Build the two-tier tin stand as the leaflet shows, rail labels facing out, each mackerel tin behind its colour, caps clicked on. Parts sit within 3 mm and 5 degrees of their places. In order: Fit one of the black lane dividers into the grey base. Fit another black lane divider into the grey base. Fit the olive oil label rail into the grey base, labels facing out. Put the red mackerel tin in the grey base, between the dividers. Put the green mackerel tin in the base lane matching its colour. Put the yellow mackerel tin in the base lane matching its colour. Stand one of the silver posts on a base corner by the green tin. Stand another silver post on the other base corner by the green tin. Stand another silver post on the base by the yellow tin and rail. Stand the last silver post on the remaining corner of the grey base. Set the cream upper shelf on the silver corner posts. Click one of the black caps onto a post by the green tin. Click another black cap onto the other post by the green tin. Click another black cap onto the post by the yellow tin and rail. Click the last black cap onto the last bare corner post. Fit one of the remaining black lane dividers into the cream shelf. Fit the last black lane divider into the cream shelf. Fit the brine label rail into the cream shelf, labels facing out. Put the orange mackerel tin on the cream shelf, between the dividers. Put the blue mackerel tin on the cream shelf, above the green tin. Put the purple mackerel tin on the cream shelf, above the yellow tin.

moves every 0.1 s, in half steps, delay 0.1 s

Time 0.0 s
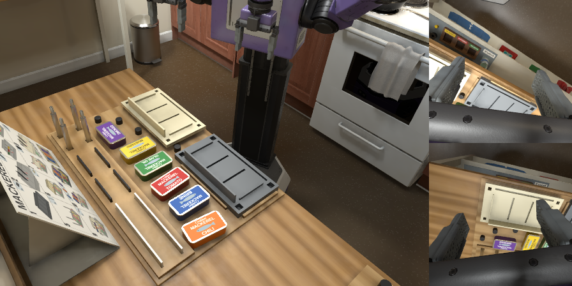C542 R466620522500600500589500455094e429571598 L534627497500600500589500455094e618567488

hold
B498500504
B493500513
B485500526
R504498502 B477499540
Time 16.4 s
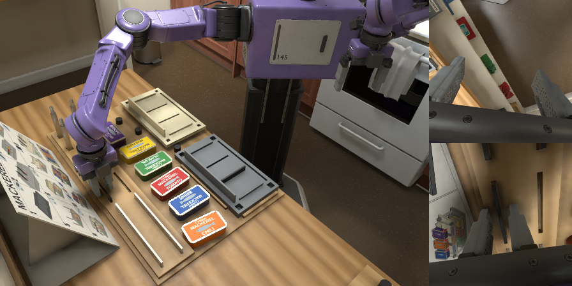C542 R432683404500600500576500565026e446606484 L600627452500600500600500505094e677567485

R500500500500500500474
hold
hold
hold
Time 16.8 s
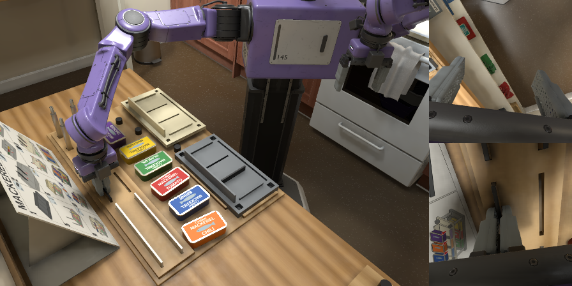C542 R432684405500600500576500565004e446606484 L600627452500600500600500505094e677567485

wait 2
R503486501
R506468501
R516442507500492500500
R532420513500480500500
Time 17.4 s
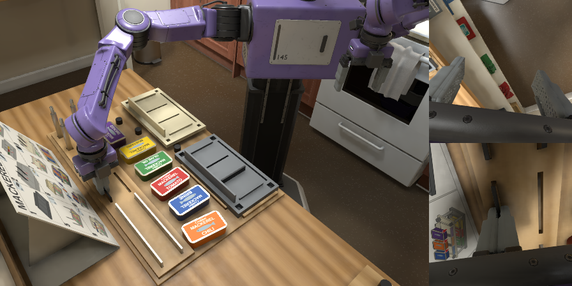C542 R433682404500600500576500565004e446606485 L600627452500600500600500505094e677567485

R564408526500462500500
R593408536500444500500
R618420546502430499500
R634434553502422499500
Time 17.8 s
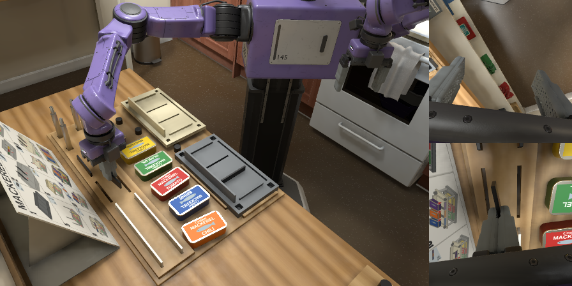C542 R440669407500600499565500576004e444604491 L600627452500600500600500505094e677567485

R642450558503416501500
R647462559502412499500
R650474560502410499500
R651484561502408499500e498504501
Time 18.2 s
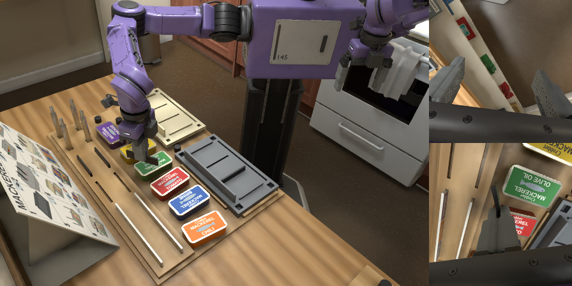C542 R462660415500600500527500596004e442604497 L600627452500600500600500505094e677567485

R653498560502408499500e504494488
R651510561502408499500e508488479
R650528560502412499500e512486467
R642546558502416499500e517484456
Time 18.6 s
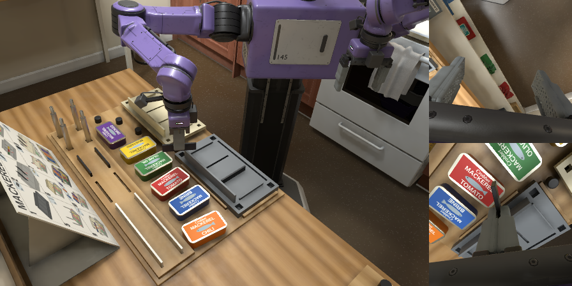C542 R485659424499600500478500598004e442604496 L600627452500600500600500505094e677567485

R619570548502428499500
R592586537501444497500
R558588525501466497500
R530576514
